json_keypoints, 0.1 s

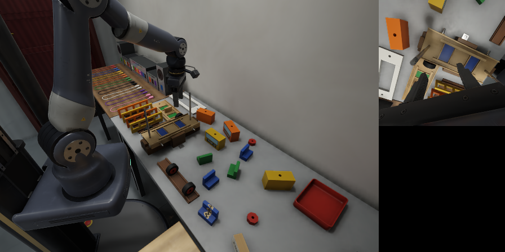R 397 288 182, 0 0 -100, -38 -93 0, 62. Base. Camera 337 -426 594, 12 78 -62, 99 -16 -2
{"arm": {"points": [397.5, 288.2, 302.0, 412.9, 326.4, 182.0, 381.8, 250.3, 182.0]}, "base": [0.0, 0.0, 0.000]}

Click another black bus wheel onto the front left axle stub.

{"arm": {"points": [397.0, 264.5, 311.8, 406.1, 304.5, 191.8, 387.5, 224.4, 191.8]}, "base": [0.1, 0.0, -0.001]}
